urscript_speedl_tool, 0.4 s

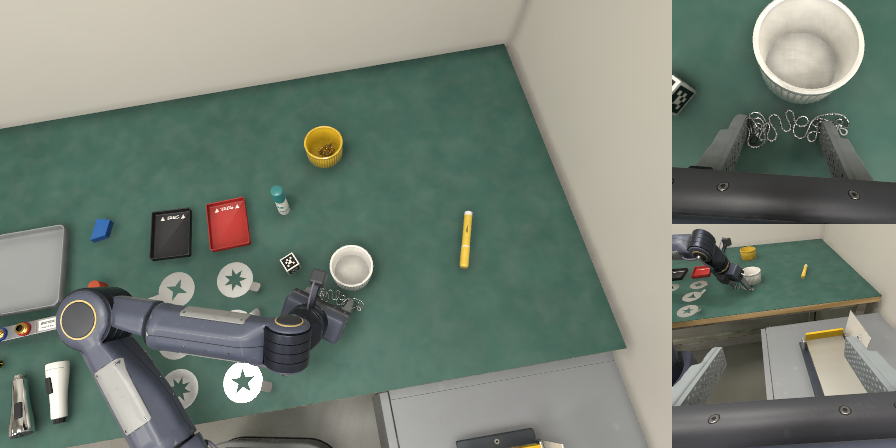R 143 635 -390, -3 36 93, 100 -4 4, 110. L -57 865 190, 23 84 49, 90 0 -43, 67. Camera 880, -5 93 37, 100 5 0

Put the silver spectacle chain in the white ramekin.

speedl(in_tool([0.001, -0.001, 0.000, 0.00, 0.00, 0.00]), a=5) # right
rq_move(0) # right
speedl(in_tool([0.000, -0.002, 0.000, 0.00, 0.01, 0.00]), a=5) # left
rq_move(173) # left
